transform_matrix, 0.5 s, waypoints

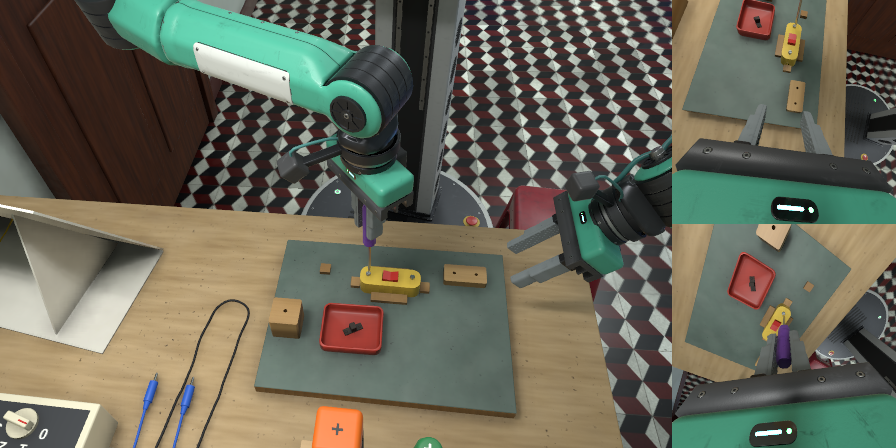R 561 91 162, -1 0 -100, -60 -80 1, 16. L 517 291 101, 15 -65 -75, -98 -22 0, 46. Camera 993 222 700, -59 -24 -77, -33 94 -4
right matrix: 0.800 -0.600 -0.012 0.561 -0.600 -0.800 -0.002 0.091 -0.009 0.009 -1.000 0.162; gripper: 0.016
left matrix: 0.160 -0.976 0.147 0.517 -0.731 -0.217 -0.647 0.291 0.664 -0.003 -0.748 0.101; gripper: 0.046

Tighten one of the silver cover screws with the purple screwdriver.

right matrix: 0.872 0.489 -0.007 0.561 0.489 -0.872 -0.009 0.090 -0.011 0.005 -1.000 0.163; gripper: 0.000
